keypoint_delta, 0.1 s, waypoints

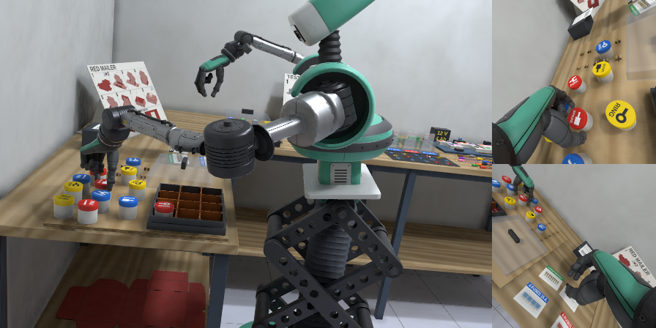R -97 254 1674, -1 100 0, -94 -1 -33, 16, tips 15 31 124, 24 62 125, 6 62 125, -10 40 66, -22 39 59. L -315 441 1192, 0 100 1, 64 1 -77, 37, tips 15 -11 125, 15 -83 126, 6 -44 74, -10 -40 66, -22 -39 60. Camera 1298, 4 28 96, 99 -13 0

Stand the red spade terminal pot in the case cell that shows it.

R499500500505500502497500498t500501500i500499500m500499500r500500500l500500500 L501500501494500503502500493t500496500i500504500m500500500r500500499l500500500
